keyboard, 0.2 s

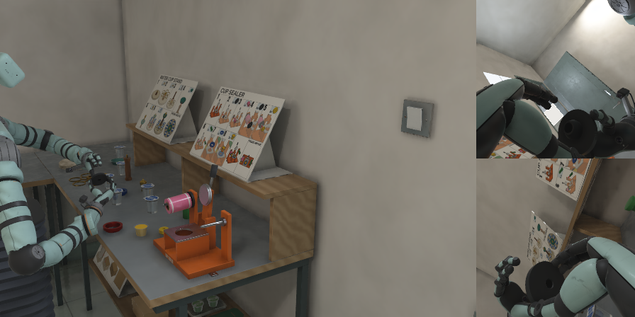R -500 533 1604, -47 -50 73, 84 -1 54, 51, tips 12 7 105, 18 71 105, 3 70 105. L -519 512 1633, 46 50 -73, -27 87 42, 76, tips 13 5 104, 18 -83 106, 3 -84 105. Base. Camera 731, 0 27 96, 100 0 0

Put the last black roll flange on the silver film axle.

R> d7 f5 s9 k1 e2 l3 x15 L> a9 r12 w20 q1 j1
